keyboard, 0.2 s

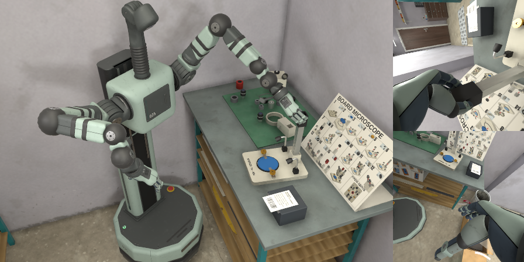R -215 955 884, -32 88 36, 93 35 -3, 81, tips 13 -10 103, 18 89 104, 3 90 105, -11 90 102. L 388 943 1198, 71 69 12, -12 -5 99, 29, tips 13 -18 104, 18 -59 105, 4 -59 105, -10 -59 102. Base. Camera 1209, -2 64 77, 100 4 0

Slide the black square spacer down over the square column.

L> f9 x15
